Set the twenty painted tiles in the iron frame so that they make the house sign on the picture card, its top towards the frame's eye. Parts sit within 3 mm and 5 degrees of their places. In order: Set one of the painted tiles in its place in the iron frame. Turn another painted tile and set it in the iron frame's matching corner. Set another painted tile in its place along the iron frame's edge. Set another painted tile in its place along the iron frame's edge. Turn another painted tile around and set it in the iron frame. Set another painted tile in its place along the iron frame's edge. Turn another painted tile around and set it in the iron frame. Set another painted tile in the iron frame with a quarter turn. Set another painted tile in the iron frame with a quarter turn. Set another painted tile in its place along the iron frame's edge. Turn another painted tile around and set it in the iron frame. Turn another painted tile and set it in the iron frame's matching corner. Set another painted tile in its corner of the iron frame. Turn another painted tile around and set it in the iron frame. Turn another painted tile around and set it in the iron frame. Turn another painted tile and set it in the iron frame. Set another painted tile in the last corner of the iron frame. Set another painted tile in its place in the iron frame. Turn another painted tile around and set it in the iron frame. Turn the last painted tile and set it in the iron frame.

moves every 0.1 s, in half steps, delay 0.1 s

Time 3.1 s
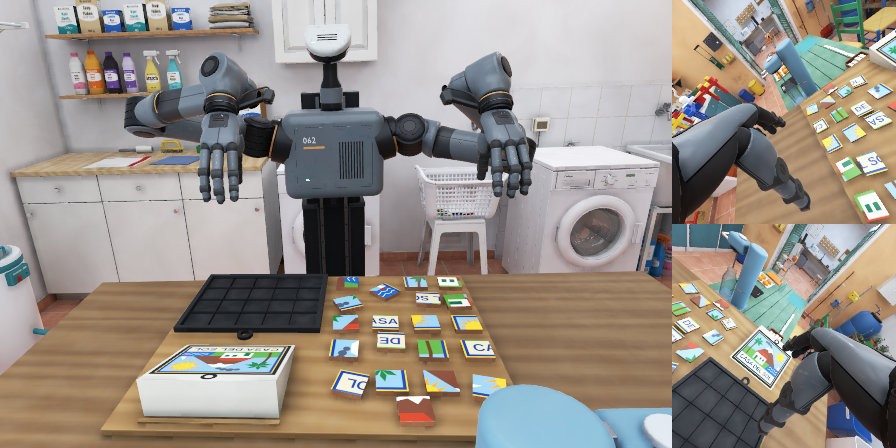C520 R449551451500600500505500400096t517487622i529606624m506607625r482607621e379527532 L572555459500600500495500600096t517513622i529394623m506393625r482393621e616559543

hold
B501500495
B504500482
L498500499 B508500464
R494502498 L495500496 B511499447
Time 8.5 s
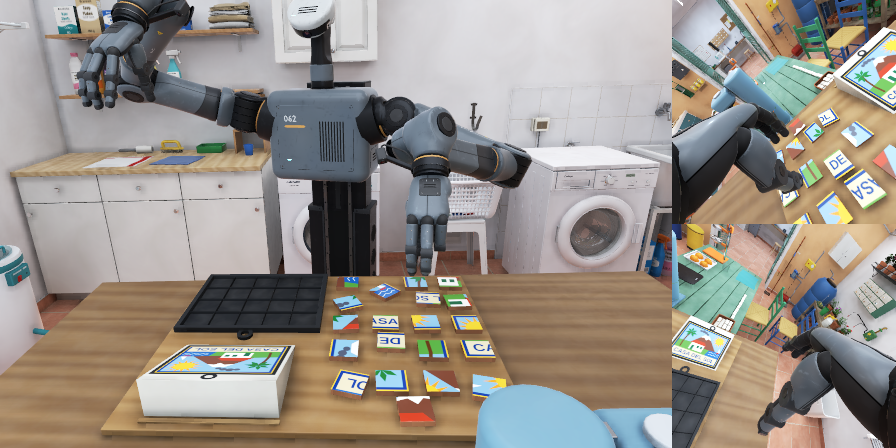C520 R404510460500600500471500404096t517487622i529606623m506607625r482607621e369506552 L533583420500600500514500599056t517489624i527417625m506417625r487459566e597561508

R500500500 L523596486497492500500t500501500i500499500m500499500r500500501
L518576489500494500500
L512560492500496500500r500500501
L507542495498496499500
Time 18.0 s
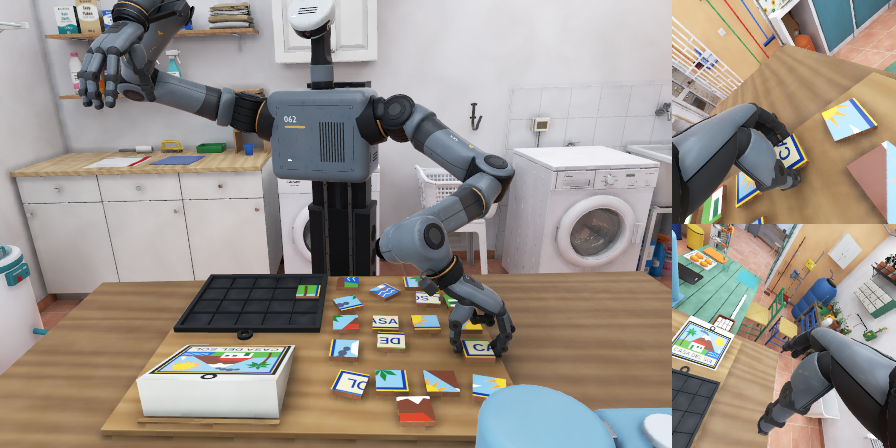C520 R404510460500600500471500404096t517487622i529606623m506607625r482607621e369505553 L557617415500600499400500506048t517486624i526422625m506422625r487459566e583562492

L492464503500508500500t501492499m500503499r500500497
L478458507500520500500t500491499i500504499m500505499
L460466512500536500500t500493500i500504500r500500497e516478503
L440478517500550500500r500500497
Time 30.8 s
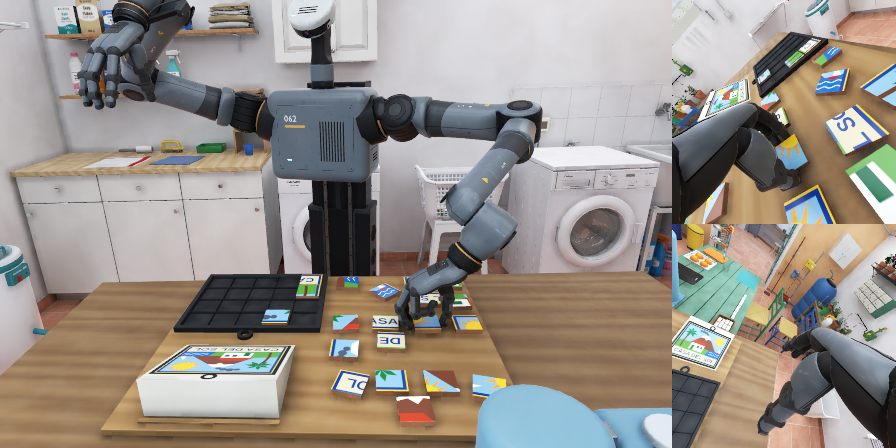C520 R404510460500600500471500404096t517487622i529606623m506607625r482607621e369505553 L538617439500600501600500496048t516487624i526423625m506423625r487460566e602534505

L483460501t501492499i500503500
L465458504t500491499i500505499m500505499r500500497
L439468505r500500497
L417482507r500500497
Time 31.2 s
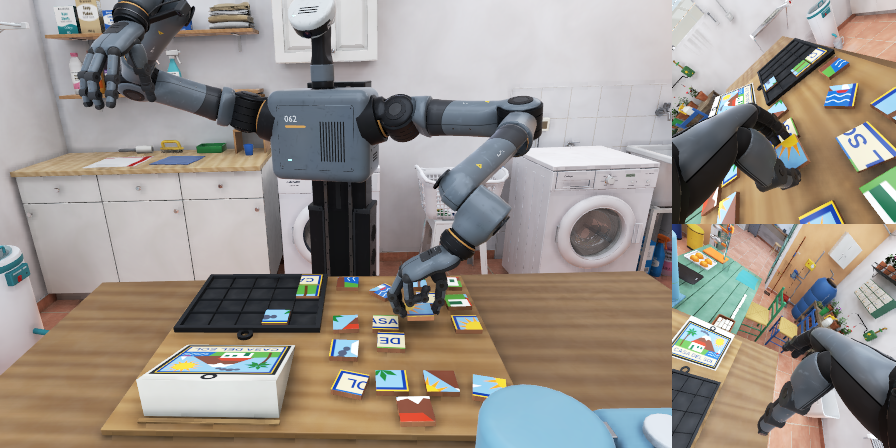C520 R404510460500600500471500404096t517487622i529606623m506607625r482607621e369505553 L531609439500600501600500496046t517486623i526423625m506423625r487460563e601532504

L397492508501502498500r500500497
L380492509
L373492511r500499497e457534452
R499500502 L370494511e448530447
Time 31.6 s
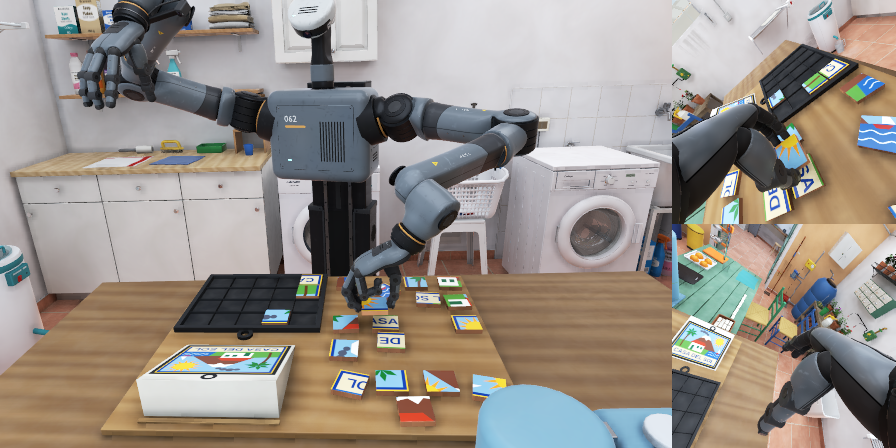C520 R404510460500600500471500404096t517487622i529606623m506607625r482607621e369505553 L507607441501600501600499496046t516486624i526423624m506423625r487459559e594539495

L372496512
R500500500 L373498511r500499498
L374500509500500503500
L374502509
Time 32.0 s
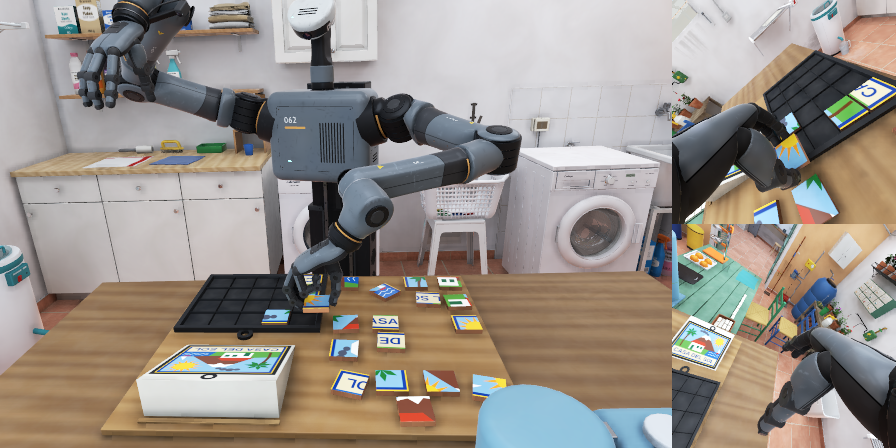C520 R404510460500600500471500404096t517487622i529606623m506607625r482607621e369505552 L479607443501600501600500496046t516486624i526423624m506423625r487458557e579547483

L374502509499502502500e405524456
L375504512e404518464
L386506512e408516472
L403510508e417512480
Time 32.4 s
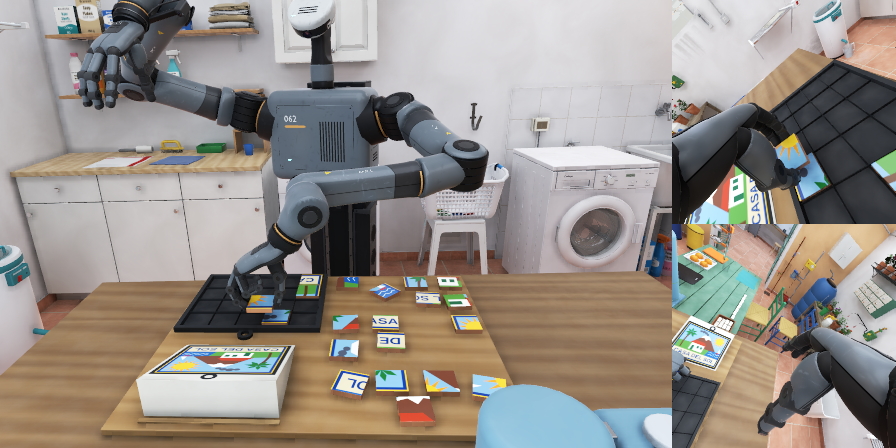C520 R404510460500600500471500404096t517487622i529606623m506607625r482607621e369505553 L452608445501600501600500495046t516486624i526423624m506423625r486458556e558552475

L424510505e433510489
L446510503
L469512502
L484514500500500500500
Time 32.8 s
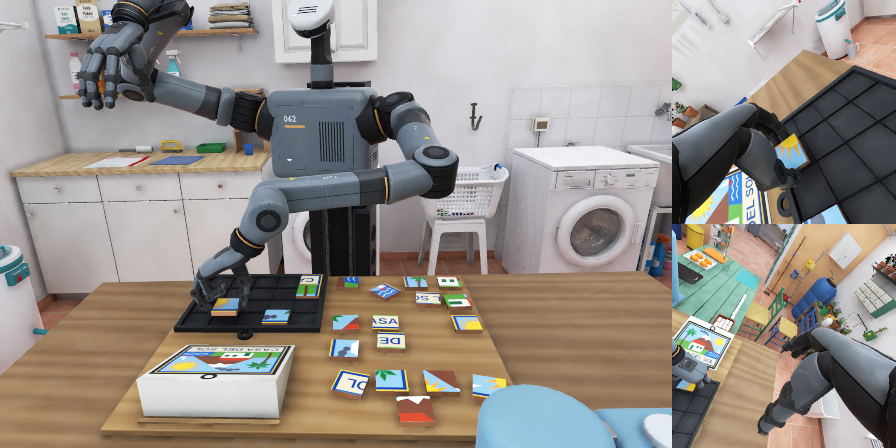C520 R404510460500600500471500404096t517487622i529606623m506607625r482607621e369505553 L439610446500600501600500495046t516486624i526423624m506423625r486458556e547553473

L494510500
hold
hold
hold
L500500500
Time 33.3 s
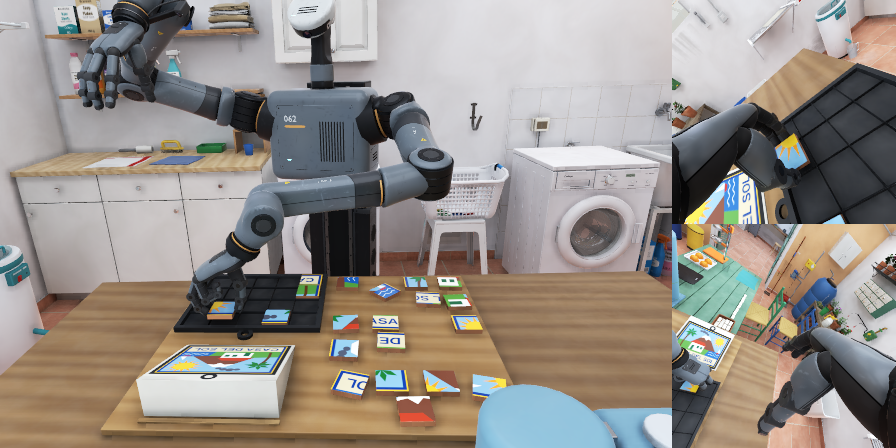C520 R404510460500600500471500404096t517487622i529606623m506607625r482607621e369505553 L438611446500600501600500495046t516486624i526423624m506423625r486458556e545554473

hold
R499500502
hold
L500500500
L499506502497500500500
L497514503494500500500
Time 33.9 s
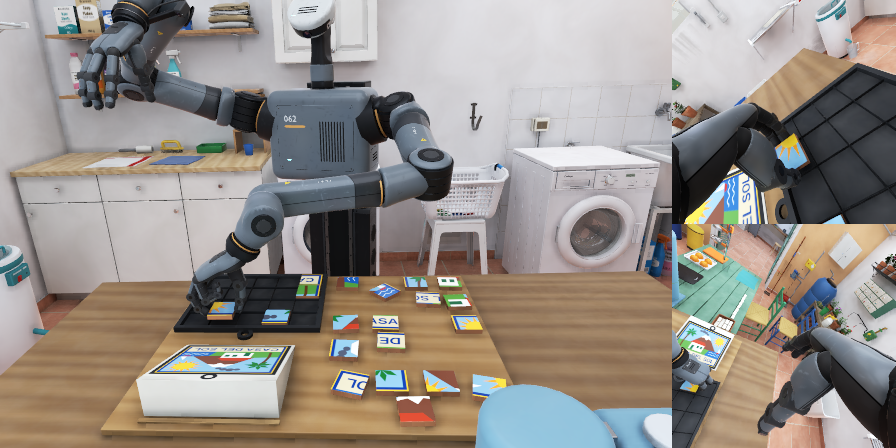C520 R404510460500600500471500404096t517487622i529606623m506607625r482607621e369505553 L438611446500600501600500495046t516486624i526423624m506423625r486458556e545554473

L499518502
L500518500t501494500i500503500m500504499
L500514500t500498500i500501500m500501500
Lt500501500i500499500m500499500
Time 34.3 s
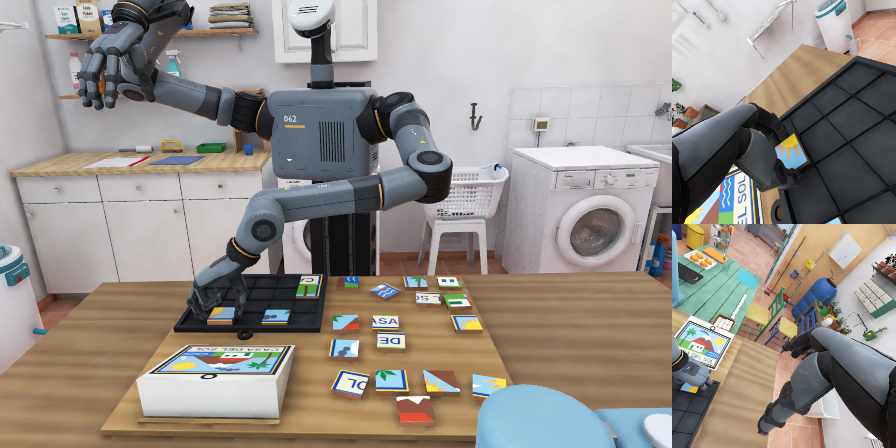C520 R404510460500600500471500404096t517487622i529606623m506607625r482607621e369505553 L438615446500600499600500495047t517486624i526423625m506423625r486458556e545556474

L502502501t500501500i500498500m500498500
L502500501t500501500i500498500m500498500
L500486500t500502500i500497500m500497500
L501472498t500504500i500495500m500495500r500501502
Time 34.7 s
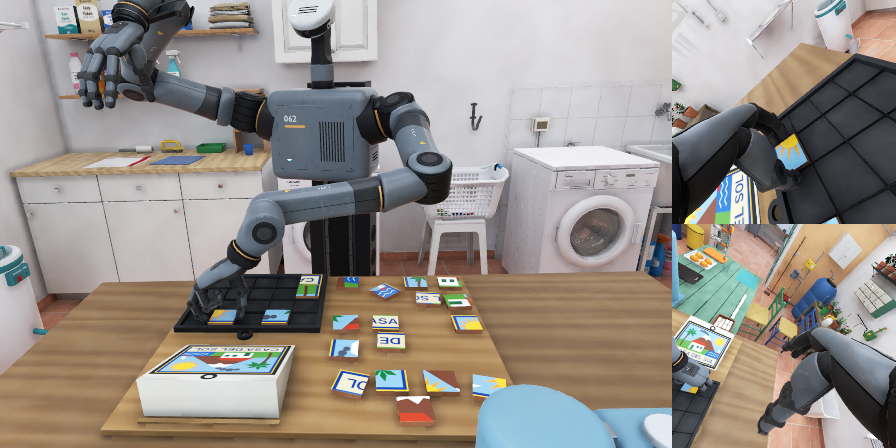C520 R404510460500600500471500404096t517487622i529606623m506607625r482607621e369505553 L438614446500600499600500495051t516488624i526421625m506421625r486458556e545556474

R503500500 L515468498500490500500t500502500r500501505
L531472498500478500500r500500506
L551480497500462500500r500501506
L570486493502448501500r500501505
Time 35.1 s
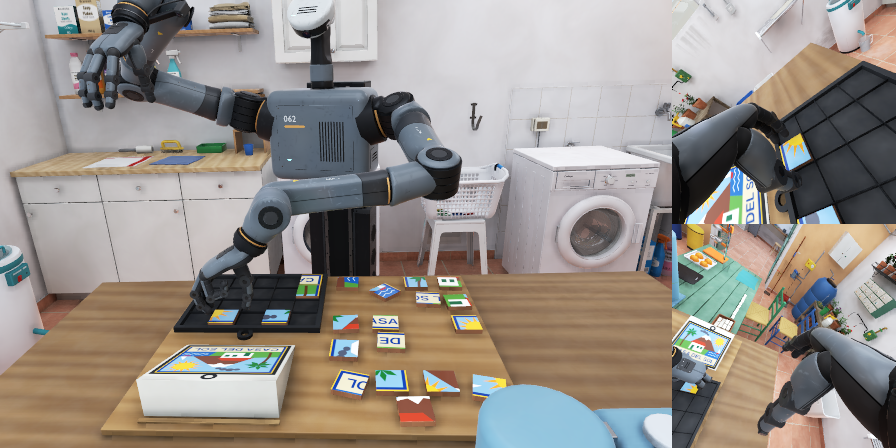C520 R404510460500600500471500404096t517487622i529606623m506607625r482607621e369505553 L446608445500600499599500516057t516490624i527417625m506417625r487459563e553554474

L590492491502434501500r500501504
L603494489501424498500
L607496490501418498500
L607498490502416501500
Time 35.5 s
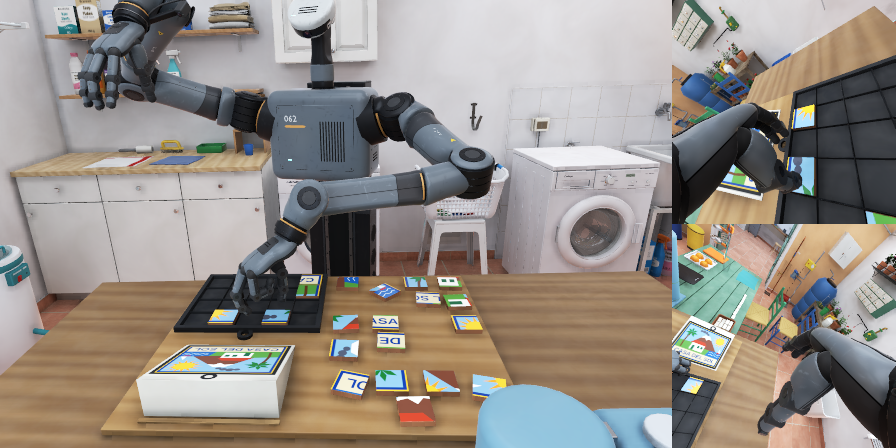C520 R405510460500600500471500404096t517487622i529606623m506607625r482607621e369505553 L466607443500600500579500561057t516490624i527417625m506417625r487460566e572556482

R497500500 L608502489502416501500
L606504489501418498500
L597506490501426498500e536502529
L586508490501434498500e528498522
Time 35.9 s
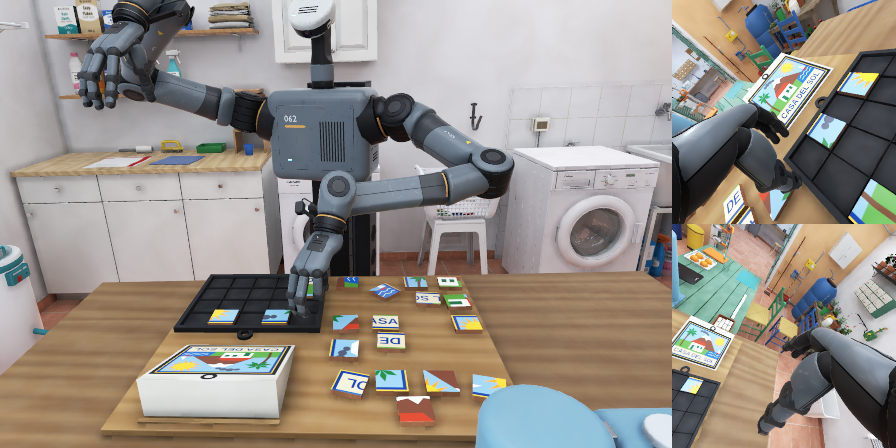C520 R404510460500600500471500404096t517487622i529606623m506607625r482607621e369505553 L488607441499600500531500595057t516490624i527417625m506417625r487460566e584558491

L568512493500448497500
L549514495500462497500
L531518498501476498500
L517518499500488500500
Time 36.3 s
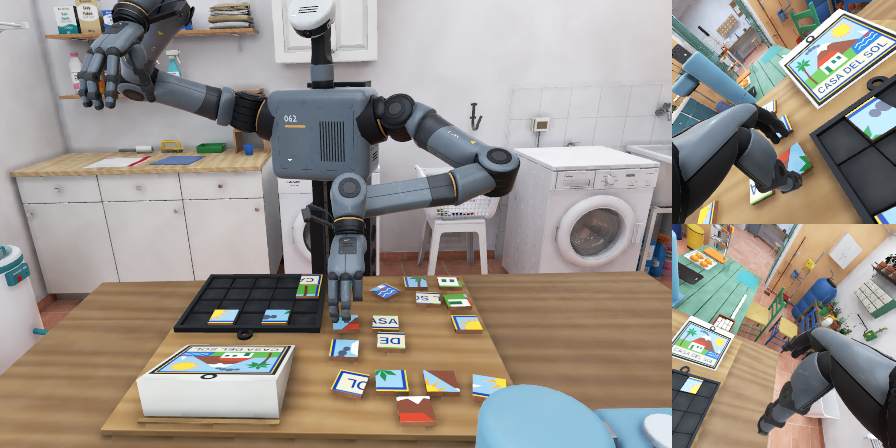C520 R404510460500600500471500404096t517487622i529606623m506607625r482607621e369505553 L499610440499600500501500600057t516490624i527417625m506417625r487460566e587559494

L507514498500494500500
R502498501 L503508500
hold
hold
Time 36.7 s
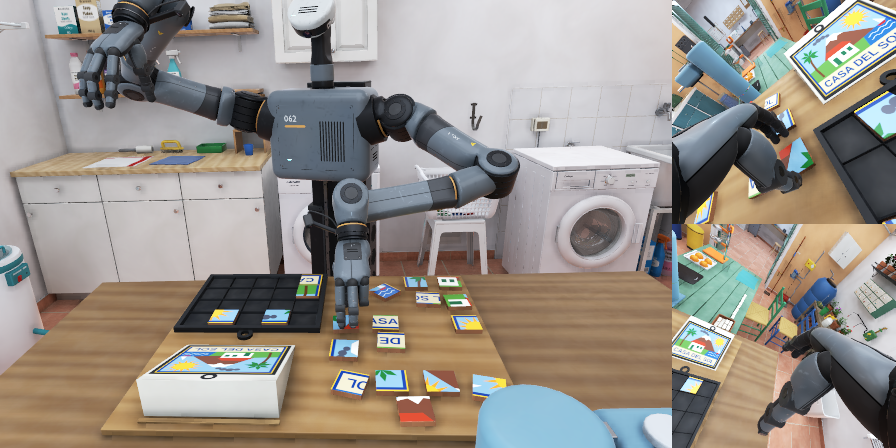C520 R404510460500600500471500404096t517487622i529606623m506607625r482607621e369505553 L500612440499600500498500600057t516490624i527417625m506417625r487460566e587560495

R500500500 L500500500
hold
L500502500
L498512499
L497522500500502500500t501498500i500502500m500502500
L497524500t501496500
L500520500t500498500i500502500m500502500
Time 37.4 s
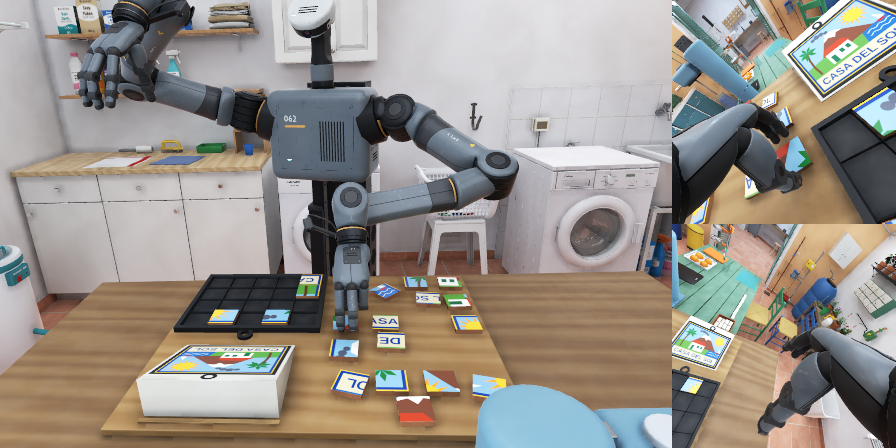C520 R404510460500600500471500404096t517487622i529606623m506607625r482607621e369505553 L500615440499600500499500600056t517489624i527418625m506417625r487460566e586562495

L500512500t500495500i500505500m500505500
L500506500m500505500
Li500505500m500505500
L500504500t500496500m500504500
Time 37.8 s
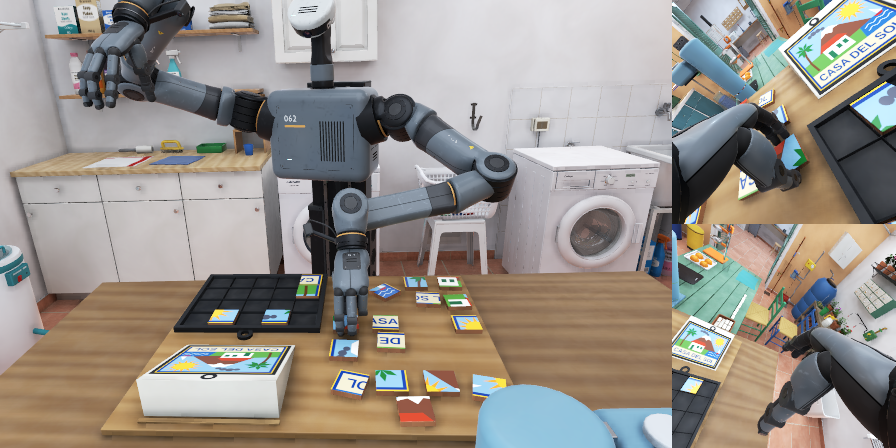C520 R404510460500600500471500404096t517487622i529606623m506607625r482607621e369505553 L500616440499600500499500600049t516487624i526422625m506422625r487460566e586562495

L500490500t501497500i500501500m500501500
L500476500500502500500t501493499i500502500m500502499r500500498
L496462502498512499500t501492499i500503500m500503499r500500497
L492460506500524500500t500491499i500505499m500505499e514468496
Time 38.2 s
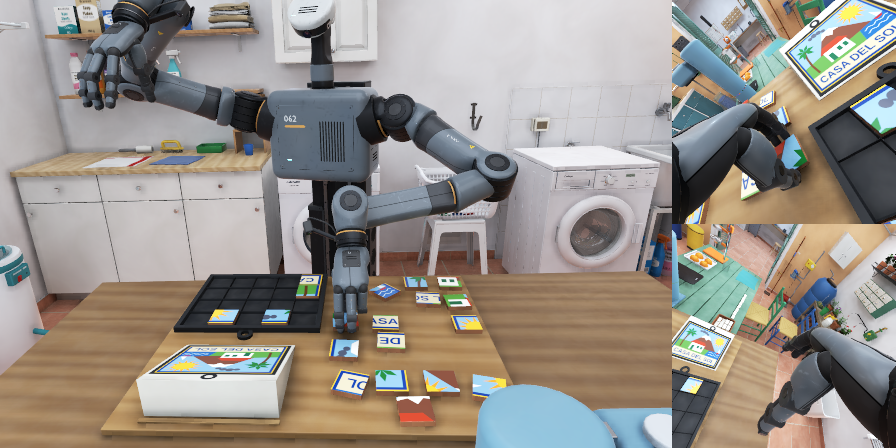C520 R404510460500600500471500404096t517487622i529606623m506607625r482607621e369505553 L499612440500600500503500600047t517485623i526422625m506423625r487460565e587560495

L485470508502540501500r500500497e520460499
L479482511503558500500r500500497
L474490514504574498500
L469492518504586498500r500500497
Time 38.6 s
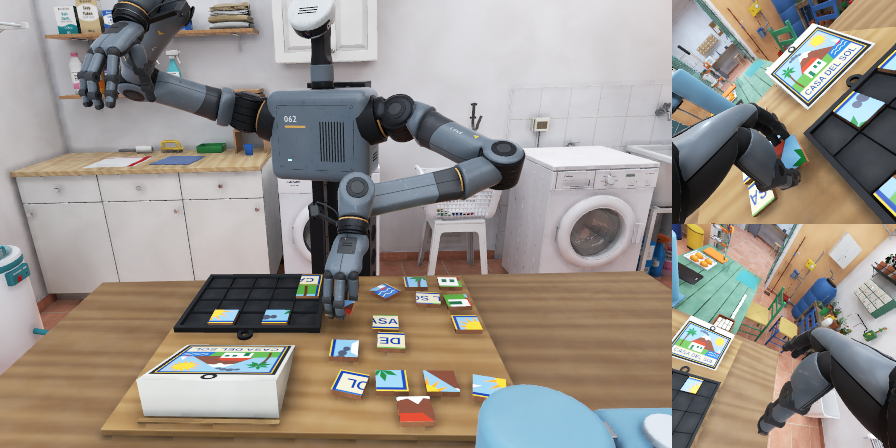C520 R404510460500600500471500404096t517487622i529606623m506607625r482607621e369505553 L496608442500600501535499594046t516485623i526423624m506423625r487460561e591552495

L466492518503592500500
L466492518503592500500
R499500502 L463492518501592498500r500499498
L463494518503592497500
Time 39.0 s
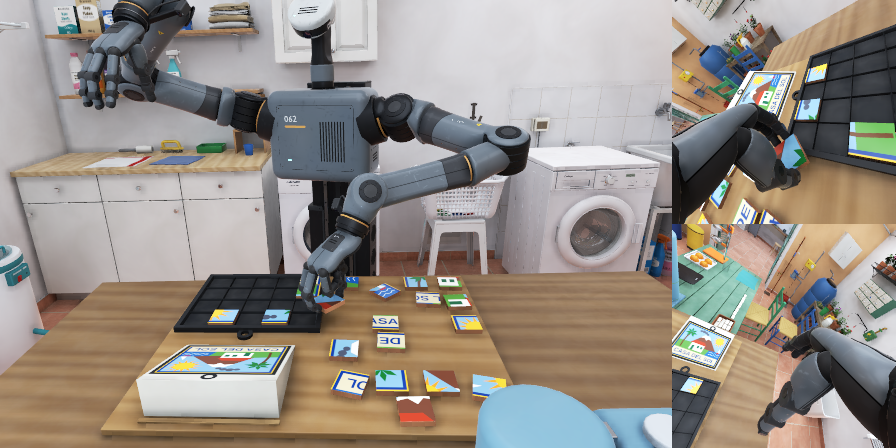C520 R404510460500600500471500404096t517487622i529606623m506607625r482607621e369505553 L489607446504600502586496551046t516485623i526423624m506423625r487460559e590544491

L463496518501592496500
L463498521500592497500r500499499
L463498524500592497500
L465498522500592497500
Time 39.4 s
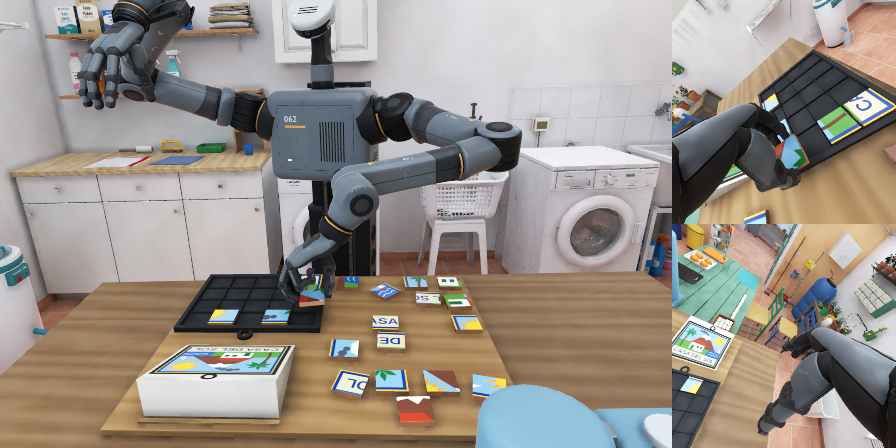C520 R404510460500600500471500404096t517487622i529606623m506607625r482607621e369505553 L481607450507600499598493484046t516485623i526423624m506423625r487458557e578544482

L465500522498592496500
R500500500 L465502522498592496500
L467502522498592496500e411504467
R500500500 L467504522497592497500e412498473
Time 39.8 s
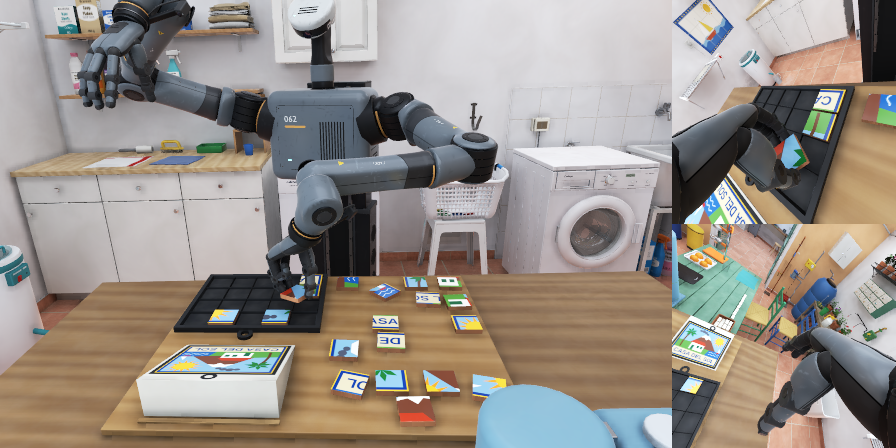C520 R404510460500600500471500404096t517487622i529606623m506607625r482607621e369505553 L474607455506600493565491425046t516485623i526423624m506423625r487458557e561547475

L470504519496584499500
L474506517496572499500
L482506514497554500500
L488508511498540499500
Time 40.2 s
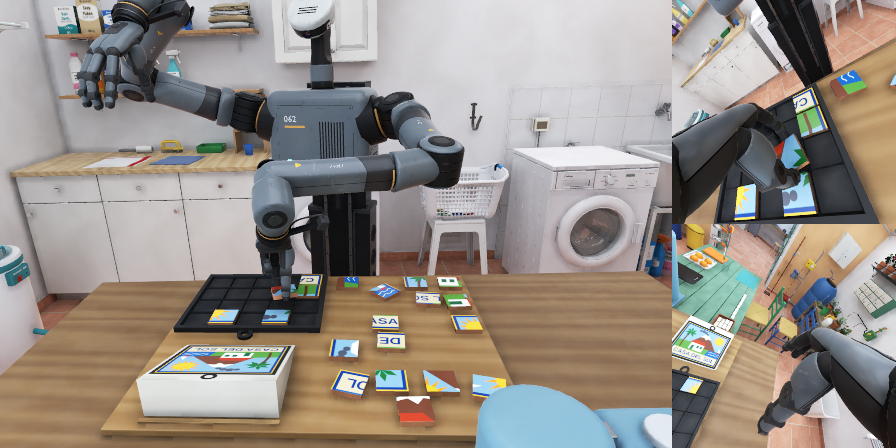C520 R404510460500600500471500404096t517487622i529606623m506607625r482607621e369505553 L468608458501599488512488401046t516485623i526423624m506423625r487458557e546548472

L492510506498526499500
L495510503497514500500
hold
hold
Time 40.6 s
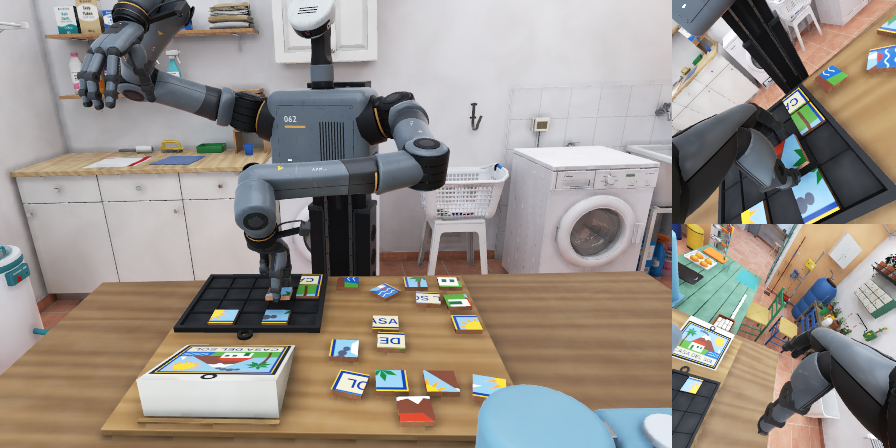C520 R404510460500600500471500404096t517487622i529606623m506607625r482607621e369505553 L466610459500599487495487401046t516485623i526423624m506423625r487458557e542549472

hold
hold
hold
L501508498500502500500
L504516498
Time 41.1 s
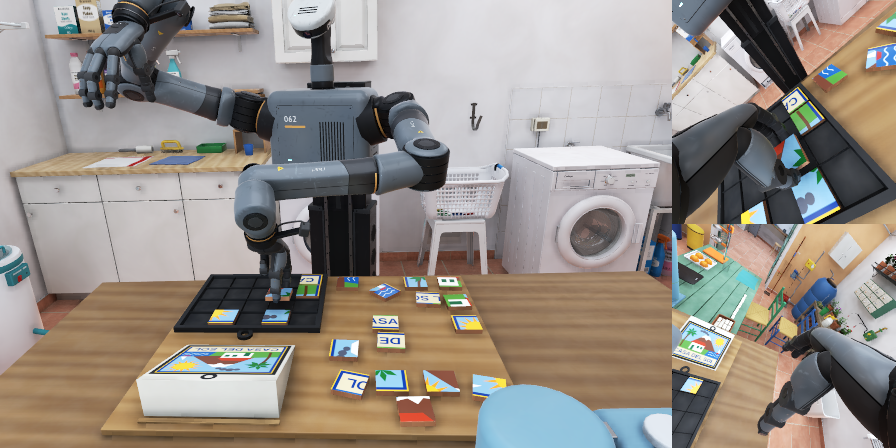C520 R404510460500600500471500404096t517487622i529606623m506607625r482607621e369505553 L466610459500599487495487401046t516485623i526423624m506423625r487458557e542549472

L504518498
L503516500t501494500i500503500m500503499
L500512500t500498500i500501500m500501500
L499508502t500501500i500499500m500499500
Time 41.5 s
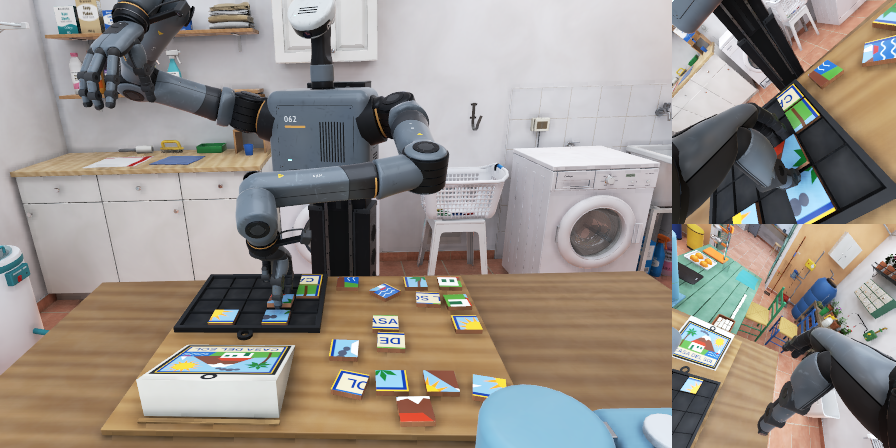C520 R404510460500600500471500404096t517487622i529606623m506607625r482607621e369505553 L467614459500599487494487401047t516486624i526423624m506423625r487458557e542550472

Lt500501500i500499500
L500496500t500502500i500498500m500498500
L500482500t500502500i500497500m500497500
L501468498t500503500i500495500m500495500r500501502e508480497
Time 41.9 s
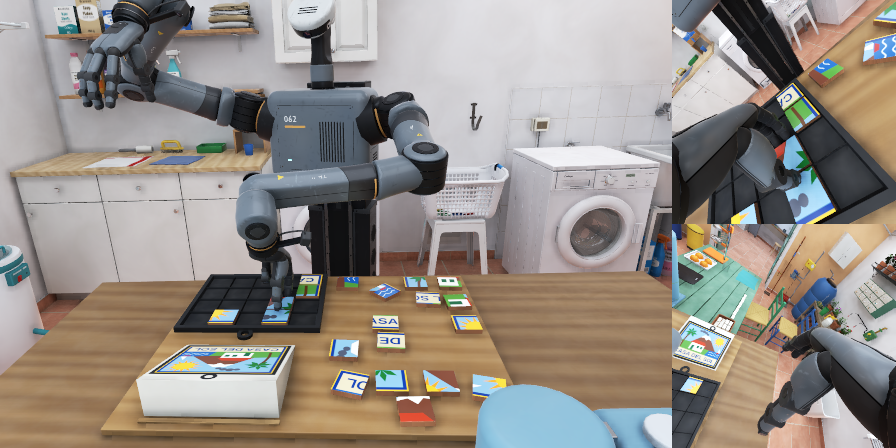C520 R404510460500600500471500404096t517487622i529606623m506607625r482607621e369505553 L467613459500599487494487401051t516488624i527421624m506421625r487458557e542550472

L512468492502492501500r500501505
L527476484502480501500r500501505
L544484472503464500500r500501506
L560488459506452500500t501500500r500501505
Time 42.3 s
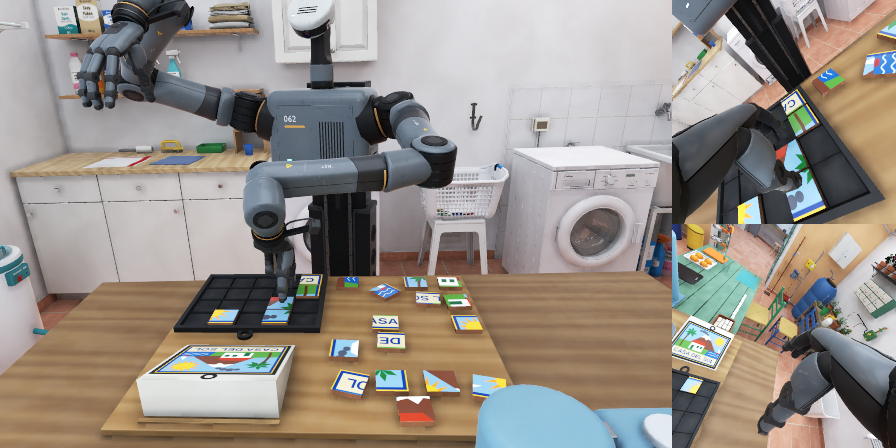C520 R404510460500600500471500404096t517487622i529606623m506607625r482607621e369505553 L472607456501599488509488401057t516490624i527417624m506417625r487459563e549547472

L577492448507438501500
L590494440506428502500r500500502e594486524
L595498437506424502500e591486530
L595500437506424505500e586486536
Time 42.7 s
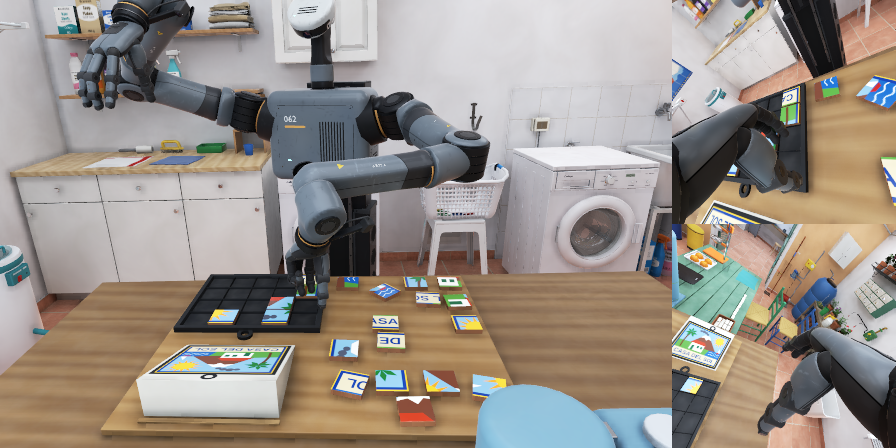C520 R404510460500600500471500404096t517487622i529606623m506607625r482607621e369505553 L490606444505600494557493418057t517490624i527417624m506417625r487460566e568545477

L595502437506424505500e579486540
R499500502 L594504439503426505500e572486542
L586508445502432504500e559486536
L574508453502442504500e548486534
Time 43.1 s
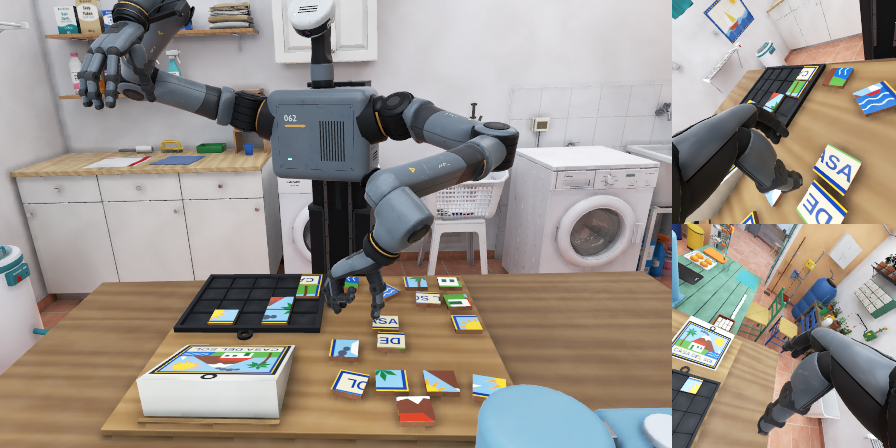C520 R404510460500600500471500404096t517487622i529606623m506607625r482607621e369505553 L510607431502600500592498460057t517490624i527417624m506417625r487460567e583542486

L557510462502454504500
L542512473500466503500
L526518486499480502500
L514518491500490500500
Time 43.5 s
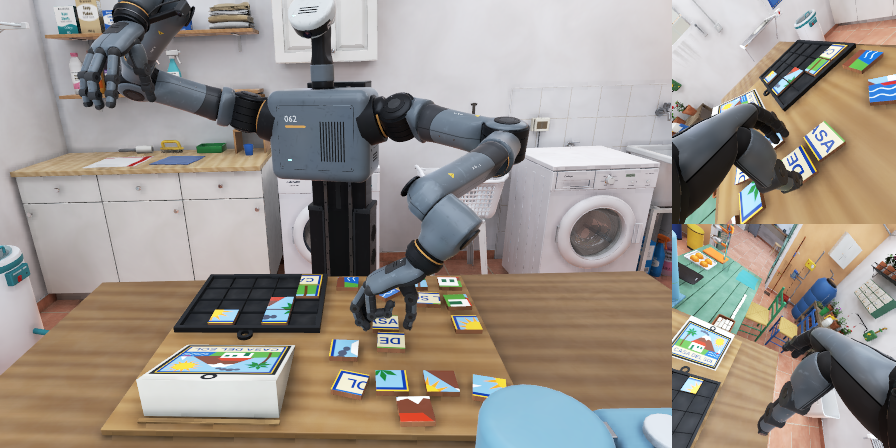C520 R404510460500600500471500404096t517487622i529606623m506607625r482607621e369505553 L519610425500600501599500486057t517490624i527417624m506417625r487460567e589541490

L505514497500496500500
L501506498
L500502500
hold
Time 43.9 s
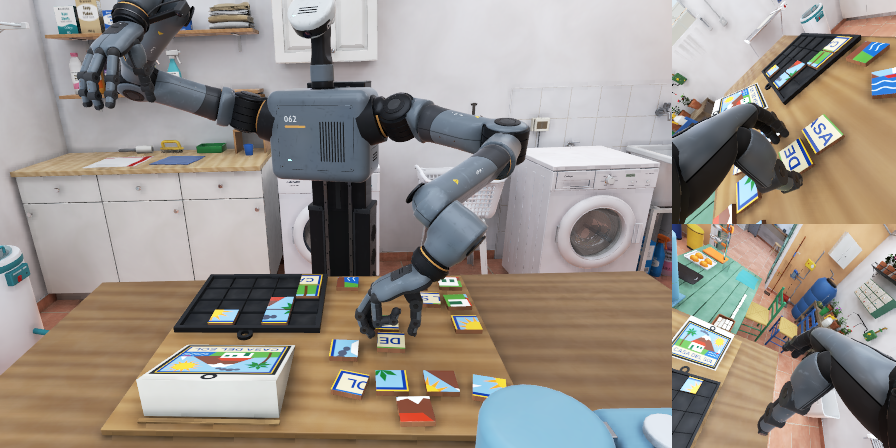C520 R404510460500600500471500404096t517487622i529606623m506607625r482607621e369505553 L520612424500600501599500488057t517490624i527417624m506417625r487460567e589542490

hold
R501500498 L502514501
L499526502t500498500i500502500m500502500
L499528502t500496500
L500520500t500498500i500502500m500502500
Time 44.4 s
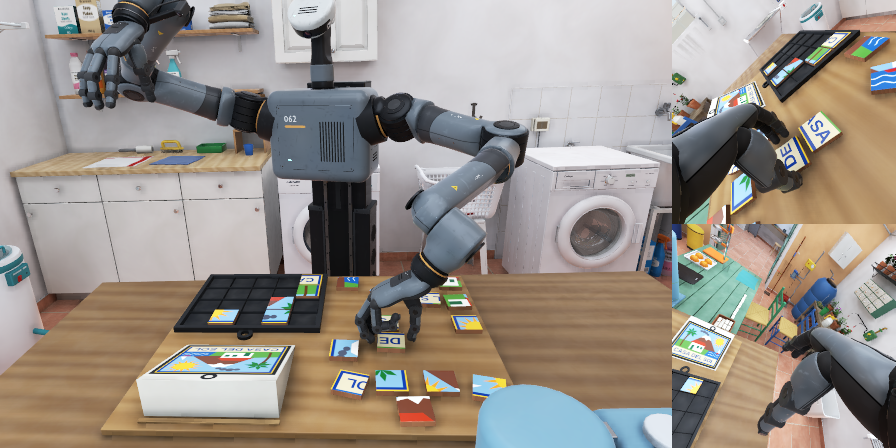C520 R404510460500600500471500404096t517487622i529606623m506607625r482607621e369505553 L520616424500600501599500488054t517489624i527418624m506418625r487460567e588544490

L500510500t500495500i500505500m500505500
L500506500m500505500
R500500500 Li500505500m500505500
L500504500t500495500
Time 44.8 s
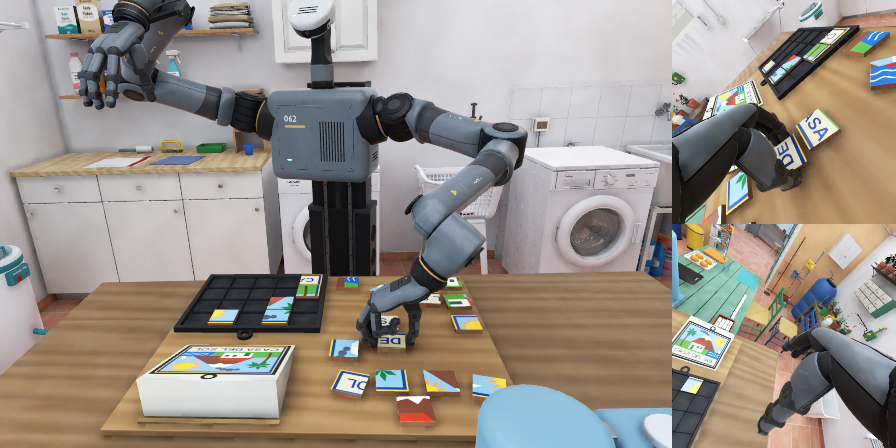C520 R404510460500600500471500404096t517487622i529606623m506607625r482607621e369505553 L520617424500600500599500488049t517487624i526422625m506422625r487460567e588544490

L500490500t500498500i500501500m500501500
L499476502502500501500t500493499i500502500m500502499r500500498
R499500502 L485460511t500492499i500503500m500503499r500500497
L472456526
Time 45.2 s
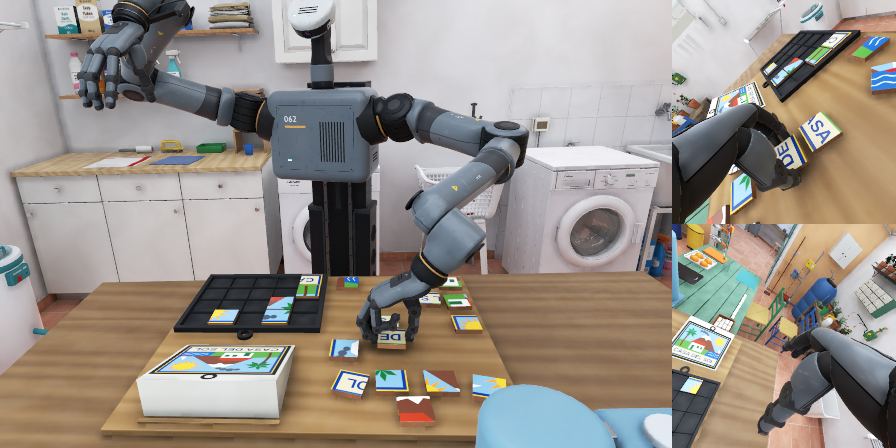C520 R404510459500600500471500404096t517487622i529606623m506607625r482607621e369505553 L519613425499600501599501488047t517486623i526423625m506423624r487460565e589542490

L455464543t501492499i500505499m500505499r500500497e512476508
L439480558500498500500r500500497e507478504
R500500500 L421490572r500500497
L408492584500498500500
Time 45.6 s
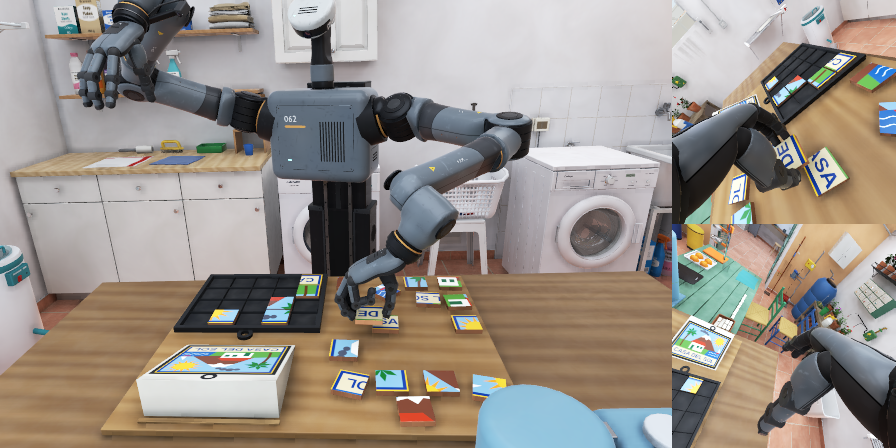C520 R404510460500600500471500404096t517487622i529606623m506607625r482607621e369505553 L506608437500600501599500489046t517486623i526424624m506423624r487460561e591538491

R501498498 L402494590502496501500r500500497
L402496593502496501500
L402496593
L402500593500498500500r500499498
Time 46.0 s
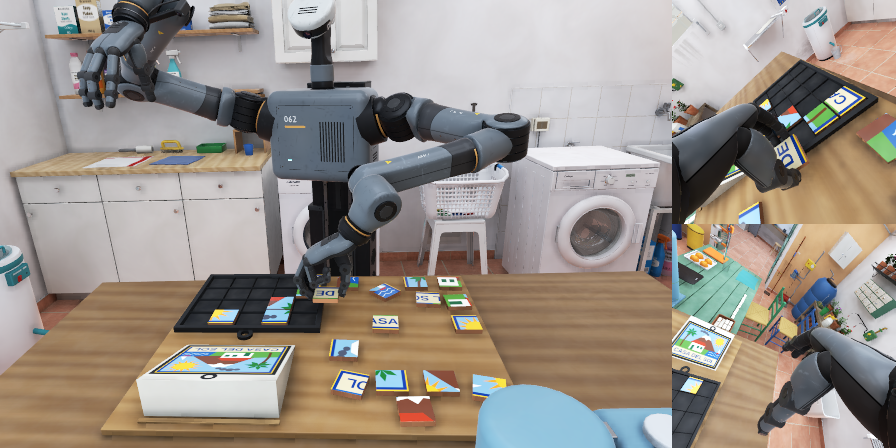C520 R404510460500600500471500404096t517487622i529606623m506607625r482607621e369505553 L485607457500600501600500491046t517486623i526424624m506423624r487460558e588540489

L401504591500496500500e457530470
L402504590
L412506582500498500500r500498499
L425508570
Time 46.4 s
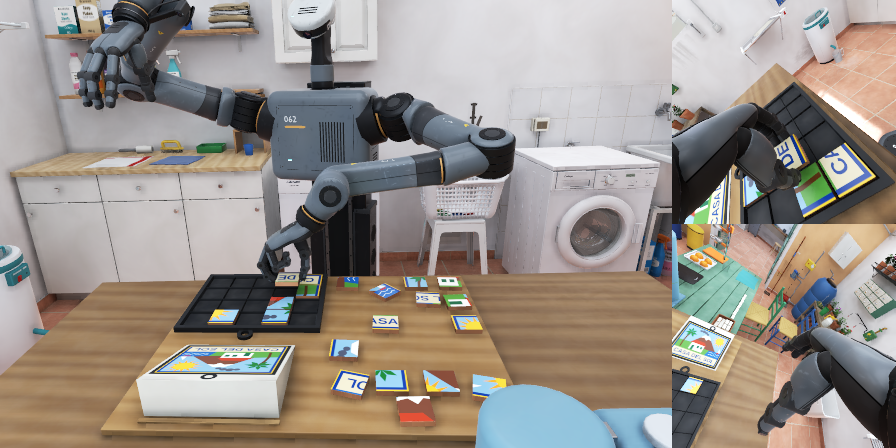C520 R404510460500600500471500404096t517487622i529606623m506607625r482607621e369505553 L464607476501600501600499493046t517486623i526424624m506423624r487458557e577549482

L443508556499498502500
L459510541
L475514526502498501500
L485516514
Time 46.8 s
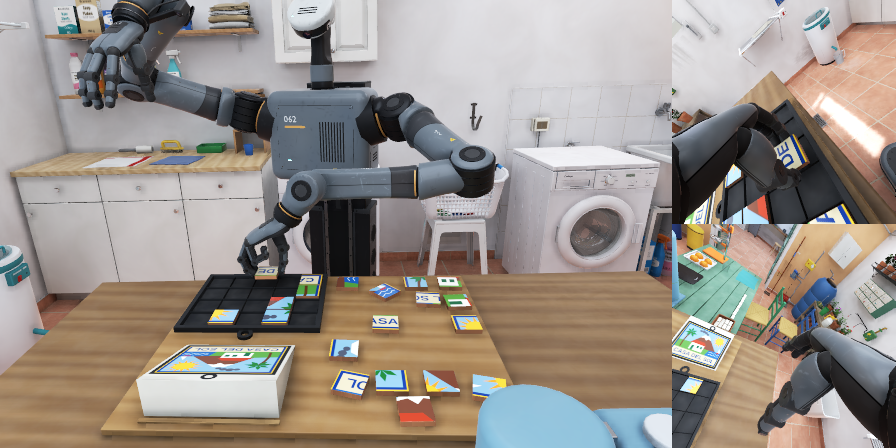C520 R404510460500600500471500404096t517487622i529606623m506607625r482607621e369505553 L455609485500600501600500495046t517486623i526424624m506423624r486457556e568556480

L495512506
hold
hold
hold
hold
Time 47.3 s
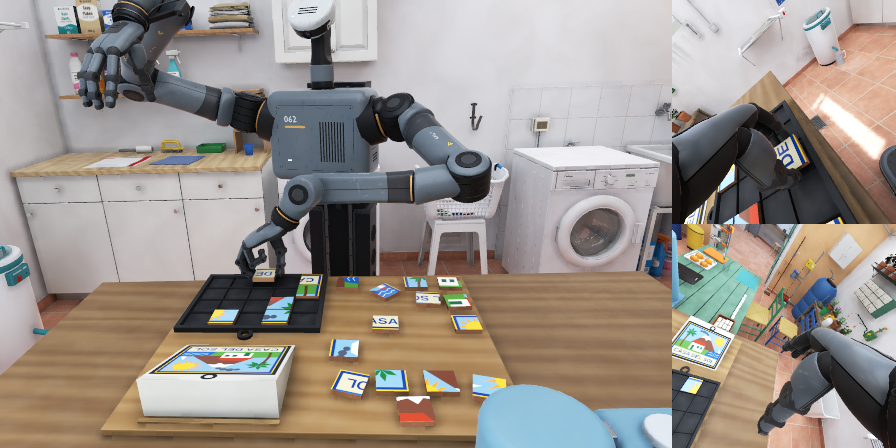C520 R404510460500600500471500404096t517487622i529606623m506607625r482607621e369505553 L454611486500600501600500495046t517486623i526424624m506423624r486457556e568557480

R499500502 L500506500497500500500
L500512500
L499516502497502500500
L500516500t500494500i500503500m500503500
L500514500t500498500i500501500m500501500
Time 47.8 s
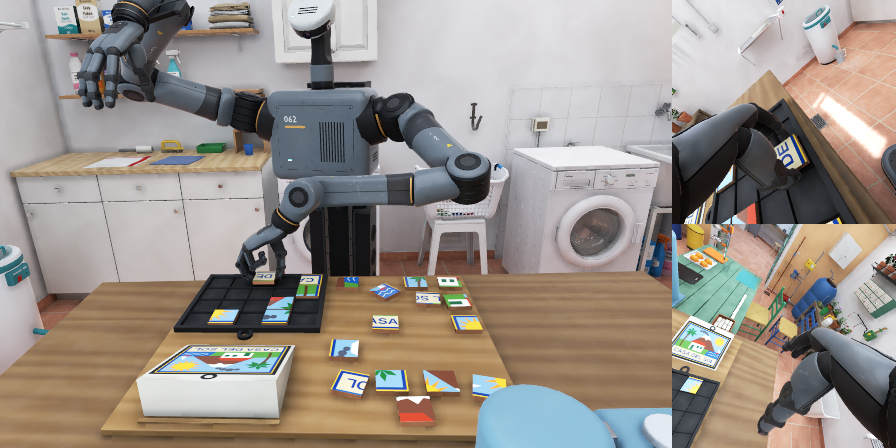C520 R404510460500600500471500404096t517487622i529606623m506607625r482607621e369505553 L454614486500600499600500494046t517486623i526424624m506423624r486457556e567559481

L500508500t500501500i500499500m500499500
Lt500501500i500499500m500499500
L502498501t500502500i500498500m500498500
L502486501t500502500i500497500m500497500
